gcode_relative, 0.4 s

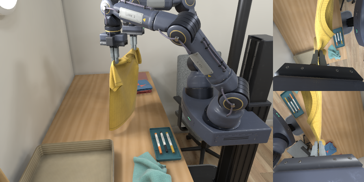R 436 -213 1197, 0 0 -100, 92 -38 0, 3. L 533 14 1196, 0 0 -100, -92 38 0, 4. Base. Camera 492 897 1473, -5 -90 -44, -100 7 -2

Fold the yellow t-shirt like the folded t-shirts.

T1 G91 G1 X-8.1 Y21.2 Z-0.5 A0.0 B0.1 C2.7 S0.6
T2 G91 G1 X-18.2 Y26.4 Z-0.5 A0.4 B-0.2 C2.5 S0.8
M100 (base) 15.8 -1.6 -2.7
